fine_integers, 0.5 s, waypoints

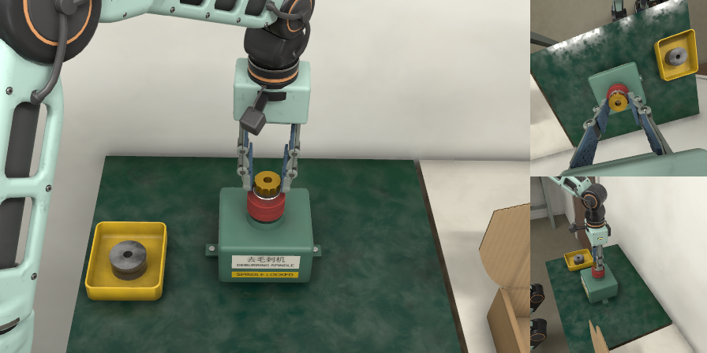R 501 -218 171, 0 0 -100, -5 100 0, 41. Camera -219 -247 879, 71 3 -70, 8 -100 4
50109,-21822,17104,-763,31391,-14,4110

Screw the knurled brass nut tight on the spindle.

50057,-21892,17184,-14743,27707,-127,4920
